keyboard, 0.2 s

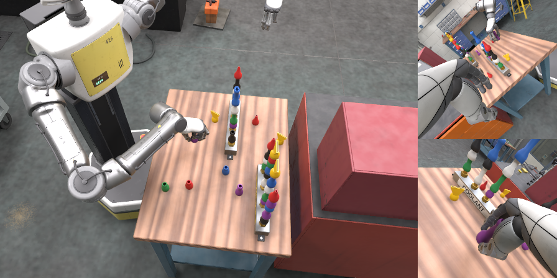R -59 1093 731, -1 100 0, 97 1 26, 24, tips 15 30 134, 26 70 135, 7 70 135, -11 45 63. L 255 899 1206, 0 100 0, 29 0 96, 42, tips 14 -21 134, 26 -80 135, 6 -80 135, -11 -43 71. Base. Camera 1196, 0 83 55, 100 0 0

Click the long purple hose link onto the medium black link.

R> d39 r23 w2 e3 x15 thumb 0 1 0 middle 0 -1 1 ring 0 1 -1 L> x1
